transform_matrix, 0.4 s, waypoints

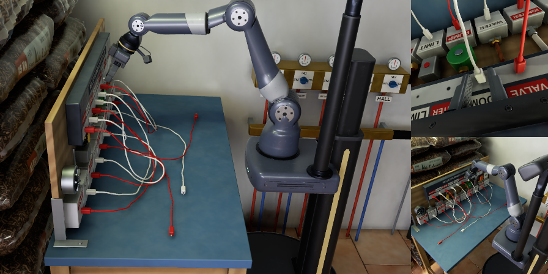R 684 -74 255, 49 1 -87, -1 100 0, 28. Base. Camera 448 1559 900, -7 -88 -47, -100 4 6
matrix: -0.869 -0.012 0.495 0.684 -0.010 1.000 0.007 -0.074 -0.495 0.001 -0.869 0.255; gripper: 0.028
base: 0.000 0.000 0.000

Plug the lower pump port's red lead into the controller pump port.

matrix: -0.860 -0.107 0.499 0.645 -0.092 0.994 0.054 -0.040 -0.502 0.000 -0.865 0.306
